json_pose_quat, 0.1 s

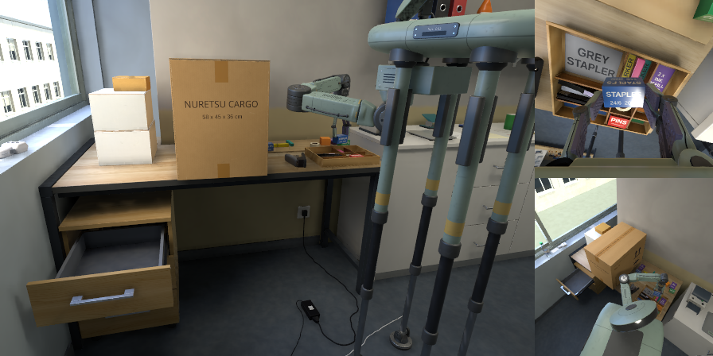R 626 -160 870, -12 0 -99, 0 -100 0, 64. Base. Camera -552 1018 1194, 79 -51 -33, -53 -85 2
{"arm": {"position": [0.626, -0.160, 0.870], "rotation": [0.001, -0.998, 0.000, 0.059], "gripper": 0.064}, "base": [0.000, 0.000, 0.000]}

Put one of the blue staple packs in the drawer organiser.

{"arm": {"position": [0.574, -0.128, 0.872], "rotation": [0.006, -0.994, 0.091, 0.063], "gripper": 0.059}}
